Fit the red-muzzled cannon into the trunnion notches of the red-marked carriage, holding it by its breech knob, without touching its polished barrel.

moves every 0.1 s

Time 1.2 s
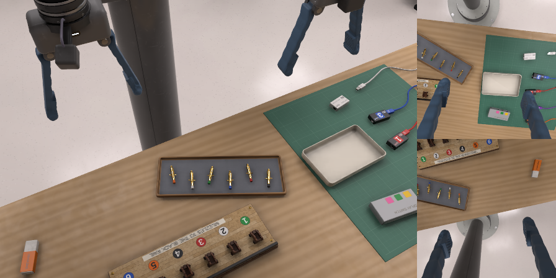C551 R451614366500600500408500460124e369563358 L547612389500600500592500540124e603566448

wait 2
L499501500
L497503499500501501500
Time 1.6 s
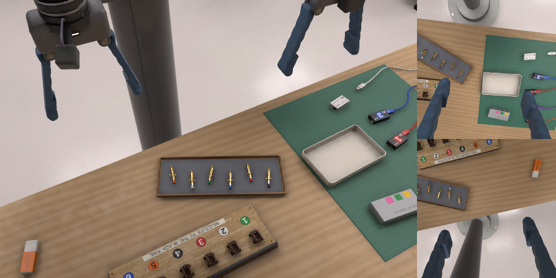C551 R451614366500600500408500460124e369563358 L547612389500600500592500540124e603566448

L494506498500501502500
L491509497499502503500e500502499
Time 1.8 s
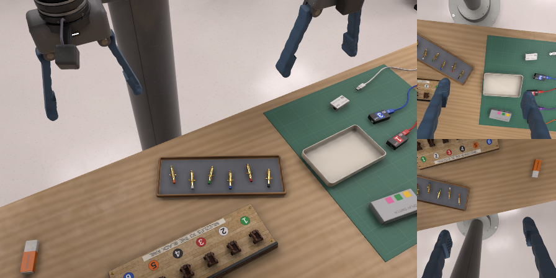C551 R451614366500600500408500460124e369563358 L546613389499600500592501540124e603567448

L488511497499503505500e500502500
L484514497499503506500e500502500
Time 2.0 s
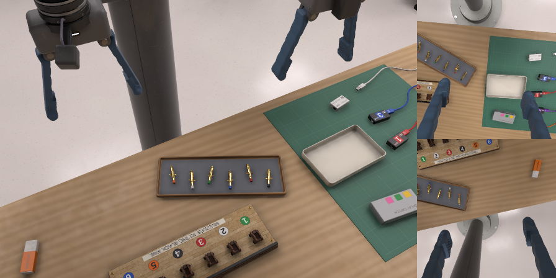C551 R451614366500600500408500460124e369563358 L544615388496600500592504538124e603567448

L480516497499503507500e500504499
L476518496499503509500e500505498
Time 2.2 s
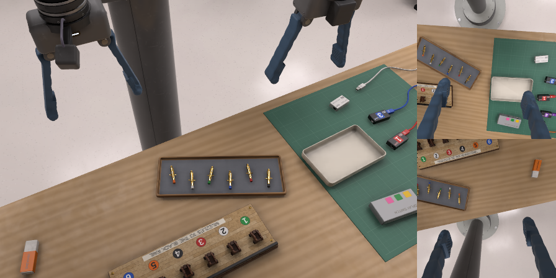C551 R451614366500600500408500460124e369563358 L540618388493600499593507536124e603567448

L471519497499503511500e500506498
L467520497499503513500e500507499
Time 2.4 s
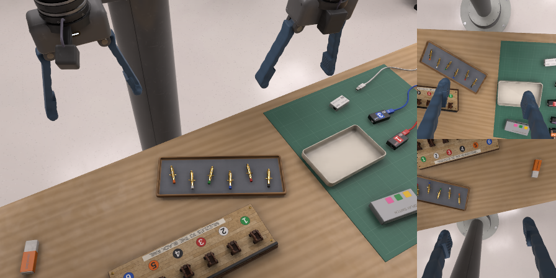C551 R451614366500600500408500460124e369563358 L536621387487599499593513535124e602568447

L462521499499502515500e500508499
L458521500499501517500e500509499
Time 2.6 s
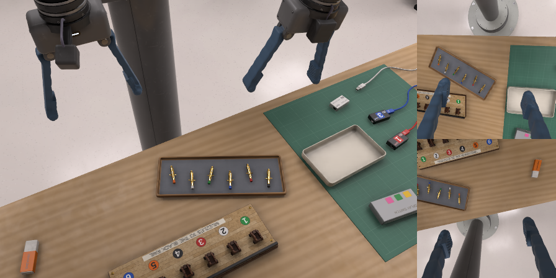C551 R451614366500600500408500460124e369563358 L530624387479598499592520533124e602569447

L453520501500500519500e500510499
L449518502500498521500e500510499
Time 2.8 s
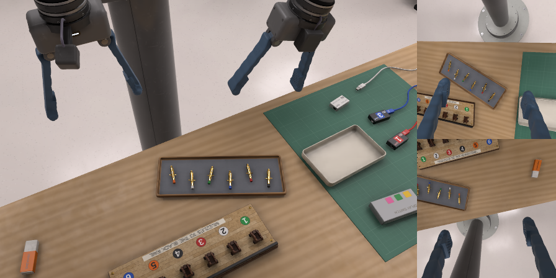C551 R451614366500600500408500460124e369563358 L522628387469595499590530533124e602571446

L445516504501496523500e500511500
L443513505502494525500e500512500
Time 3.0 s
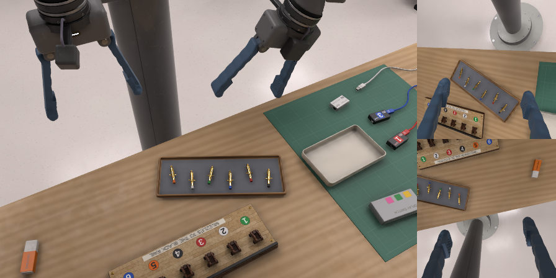C551 R451614366500600500408500460124e369563358 L513631388458591499585540536124e602572446

L441509506504492527500e499512500
L440505505505490528500e499513500
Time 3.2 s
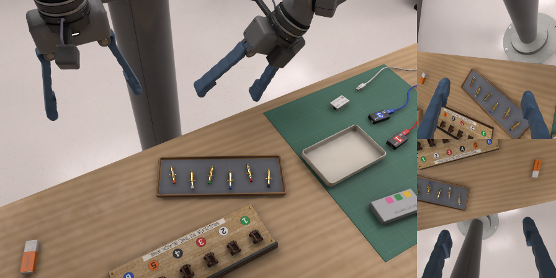C551 R451614366500600500408500460124e369563358 L504632389445584499576551540124e602574445

L441500504506487529500e499513501
L443496502508484530500e499514501
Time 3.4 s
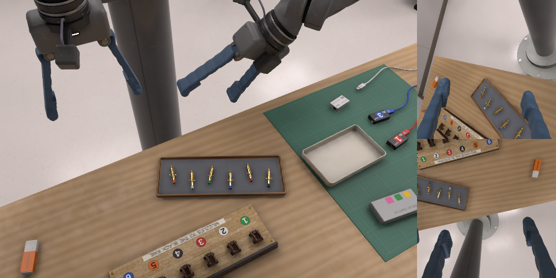C551 R451614366500600500408500460124e369563358 L494632389433574497565560547124e601576445

L447493499510481531500e499514502
L452490496512478531500e499515502
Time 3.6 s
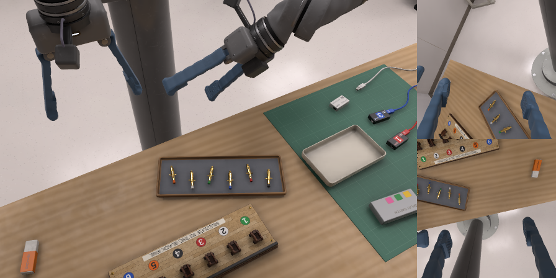C551 R451614366500600500408500460124e369563358 L485631389422562494549567556124e601578444

L459489491514475530500e499515502
L467489486515473529500e499516502
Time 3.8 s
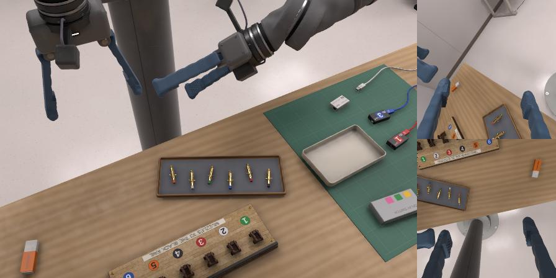C551 R451614366500600500408500460124e369563358 L479629388414550487529568567124e601580444

L475491481517471528500e498516502
L484495477518469527500e498517502
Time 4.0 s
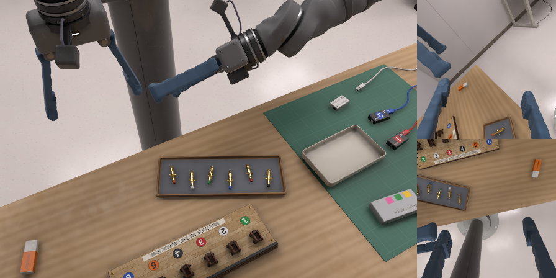C551 R451614366500600500408500460124e369563358 L474628385410538477508564576124e601583444

L492499474518467525500
L501504471519466523500
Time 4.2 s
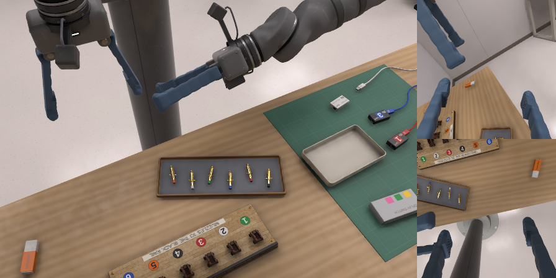C551 R451614366500600500408500460124e369563358 L473628380411528465485555582124e600585444

L509508470518465522500
L516512470518465520500
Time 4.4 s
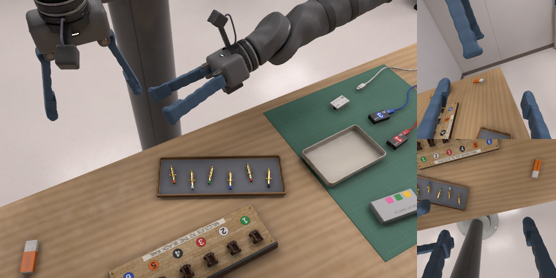C551 R451614366500600500408500460124e369563358 L474629376416522451464544582124e600587444

L522516472517465518500e496518500
L527519474517466516500e495516498
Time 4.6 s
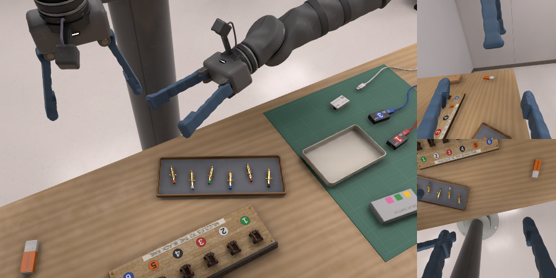C551 R451614366500600500408500460124e369563358 L478631371424520438445531577124e599590444

L530521477515466514500e494515496
L533521481514467513500e494515495
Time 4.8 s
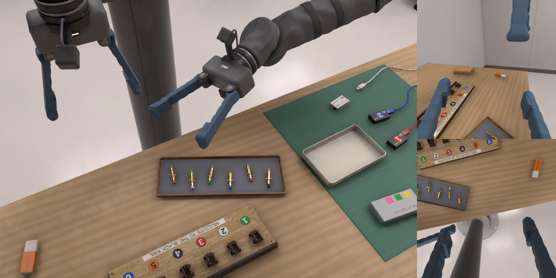C551 R451614366500600500408500460124e369563358 L483635367435520427429520568124e598592444

L535522486512468511500e493515495
L536522490511470509500e493515495
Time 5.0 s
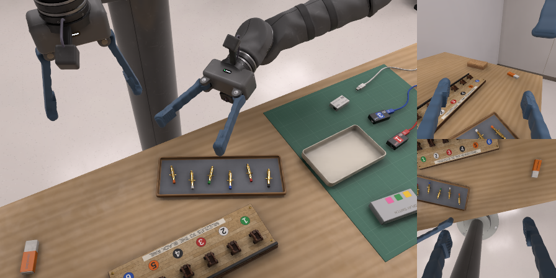C551 R451614366500600500408500460124e369563358 L488638365447522418417510556124e597594443

L536523495510471508500e493515495
L536522499509473506500e493514495
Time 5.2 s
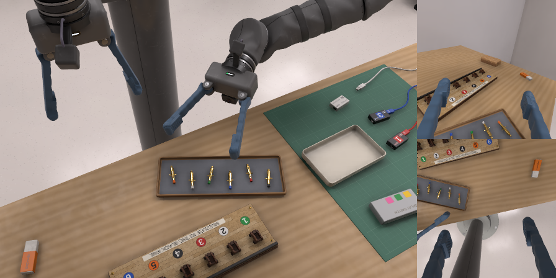C551 R451614366500600500408500460124e369563358 L494642364460524412410504543124e596597443

L536521503508474505500e493514495
L535519506506476503500e493513496
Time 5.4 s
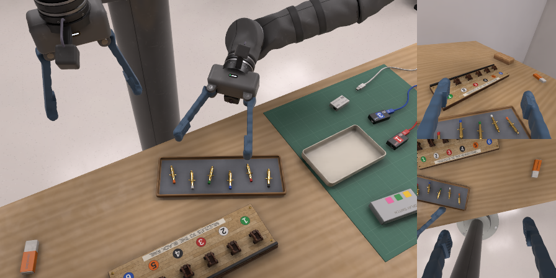C551 R451614366500600500408500460124e369563358 L500645365471527408404499530124e595599442

L532517508505478502500e493513496
L530516510505480501500e493513496
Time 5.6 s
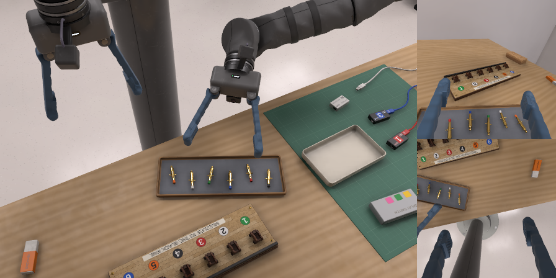C551 R451614366500600500408500460124e369563358 L505648366482530406402498518124e594601441

L528513511504482500500e494512497
L525511512503484500500e494511497
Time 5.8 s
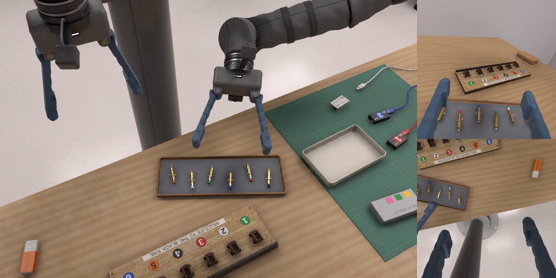C551 R451614366500600500408500460124e369563358 L509650368491532406400497508124e594602441

L522509512502486499500e494510497
L519507512502487499500e495510497
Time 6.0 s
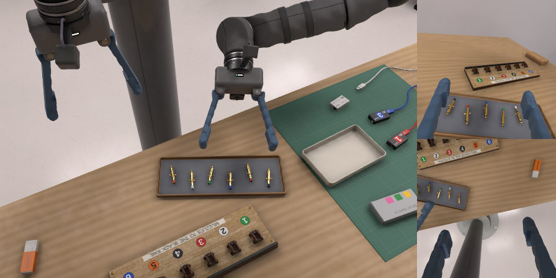C551 R451614366500600500408500460124e369563358 L513651370498533406400497501124e593604441

L517506511501489498500e495509498
L514504510501491498500e496508498
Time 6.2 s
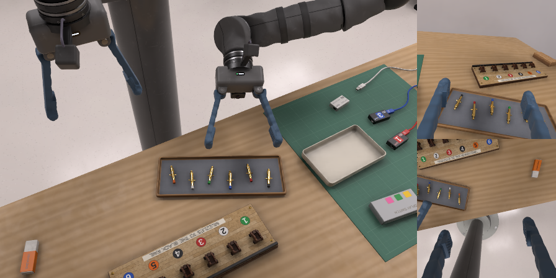C551 R451614366500600500408500460124e369563358 L516652372504534406400498495124e592605440

L511503508501493498500e496506499
L509502507500494499500e497505499
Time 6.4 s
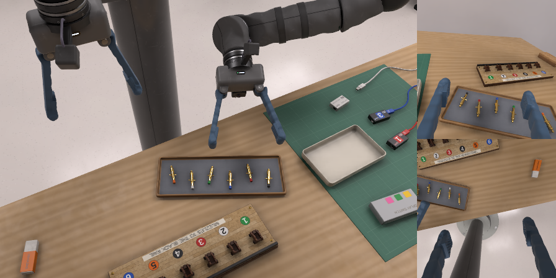C551 R451614366500600500408500460124e369563358 L517653373508534406400499491124e592606440

L507502506500496499500
L505502504500497499500
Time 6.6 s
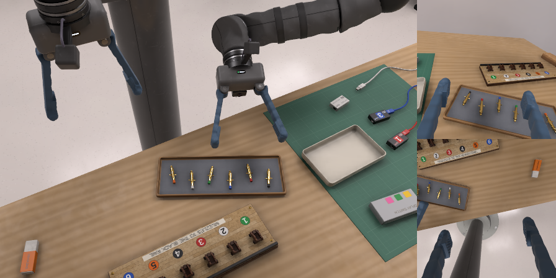C551 R451614366500600500408500460124e369563358 L518653374510534407401500489124e591606440

hold
hold
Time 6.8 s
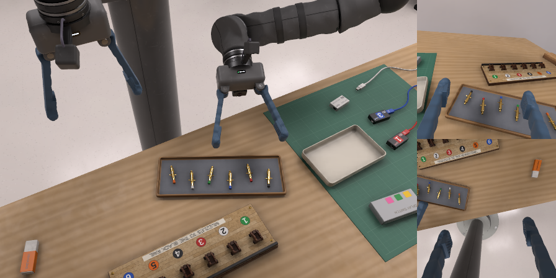C551 R451614366500600500408500460124e369563358 L519653374511534407401500488124e591607440

hold
L500500500500500500460
L500506500502500500460
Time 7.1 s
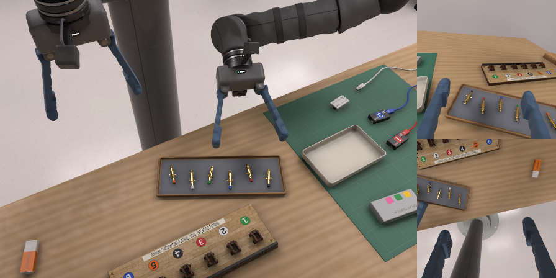C551 R451614366500600500408500460124e369563358 L519653374512534407401500488124e591607440

L499512500505501501460
L499517500507501501500
